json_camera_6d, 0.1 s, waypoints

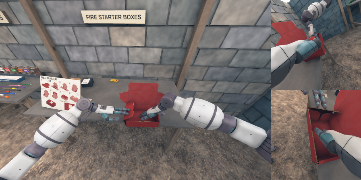R 144 262 709, 17 91 37, -78 -11 62, 35, tips 73 128 92, 37 177 120, 6 189 126. L -166 227 711, 29 72 64, -94 34 4, 52, tips 78 -112 85, 37 -175 121, 6 -193 122. Base. Camera 1457, 0 -78 -62
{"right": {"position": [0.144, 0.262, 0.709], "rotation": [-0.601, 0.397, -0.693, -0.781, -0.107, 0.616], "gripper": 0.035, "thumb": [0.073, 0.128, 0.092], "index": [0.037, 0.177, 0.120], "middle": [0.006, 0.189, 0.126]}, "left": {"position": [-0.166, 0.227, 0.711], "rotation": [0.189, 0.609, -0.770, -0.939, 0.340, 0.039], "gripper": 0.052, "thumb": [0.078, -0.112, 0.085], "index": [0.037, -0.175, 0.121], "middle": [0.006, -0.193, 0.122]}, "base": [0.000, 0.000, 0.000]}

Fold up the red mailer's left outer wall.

{"right": {"position": [0.150, 0.279, 0.713], "rotation": [-0.609, 0.377, -0.698, -0.752, 0.004, 0.659], "gripper": 0.020, "thumb": [0.072, 0.128, 0.093], "index": [0.037, 0.177, 0.120], "middle": [0.006, 0.165, 0.147]}, "left": {"position": [-0.226, 0.212, 0.699], "rotation": [0.209, 0.606, -0.767, -0.886, 0.449, 0.113], "gripper": 0.054, "thumb": [0.074, -0.112, 0.084], "index": [0.037, -0.177, 0.120], "middle": [0.006, -0.197, 0.116]}, "base": [0.000, 0.000, -0.001]}
